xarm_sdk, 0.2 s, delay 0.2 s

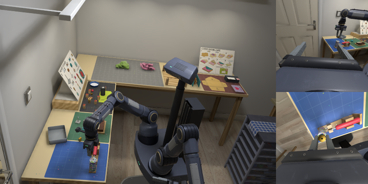R 517 100 152, 0 0 -100, -49 -87 0, 26. L 254 474 257, 88 -47 -7, -48 -88 -4, 110. Base. Camera 637 1183 1285, -27 -81 -53, -96 24 12
right.set_servo_cartesian([516.9, 99.7, 151.9, 179.7, 0.0, -29.6])
right.set_gripper_position(198)
left.set_servo_cartesian([254.1, 474.4, 257.1, -148.9, -85.3, -59.6])
left.set_gripper_position(850)
base.move(0.0, 0.0, 0.0)

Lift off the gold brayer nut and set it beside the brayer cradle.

right.set_servo_cartesian([554.0, 76.2, 148.1, 179.9, -0.2, -75.2])
right.set_gripper_position(0)
left.set_servo_cartesian([254.1, 474.4, 257.1, -148.1, -85.3, -60.5])
